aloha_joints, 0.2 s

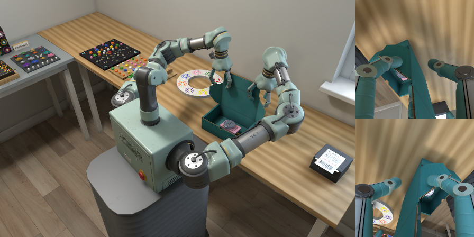R joints 101 17 -79 72 142 -124 -81, 573 -61 197, 4 13 -99, -100 -2 -4, 54, tips 0 -35 146, 32 14 146, -28 21 147. L joints 98 30 -72 89 -132 132 31, 539 138 198, 7 -11 -99, 95 31 4, 54, tips 0 35 147, 33 -14 147, -29 -21 147. Torso joints 247. Base. Camera -368 -667 1032, 46 59 -66, 78 -63 -3
[1.711, 0.522, -1.257, 1.547, -2.306, 2.300, 0.534, 0.38, 0.000, 0.035, 0.147, 0.033, -0.014, 0.147, -0.029, -0.021, 0.147, 1.771, 0.302, -1.373, 1.260, 2.471, -2.162, -1.412, 0.38, 0.000, -0.035, 0.146, 0.032, 0.014, 0.146, -0.028, 0.021, 0.147, 0.247, 0.000, 0.000, 0.000]

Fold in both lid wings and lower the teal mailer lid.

[1.695, 0.510, -1.227, 1.633, -2.377, 2.327, 0.784, 0.38, 0.000, 0.035, 0.147, 0.030, -0.019, 0.147, -0.031, -0.016, 0.147, 1.797, 0.326, -1.415, 1.373, 2.421, -2.068, -1.205, 0.38, 0.000, -0.036, 0.146, 0.030, 0.019, 0.147, -0.030, 0.016, 0.147, 0.247, 0.000, 0.000, 0.000]
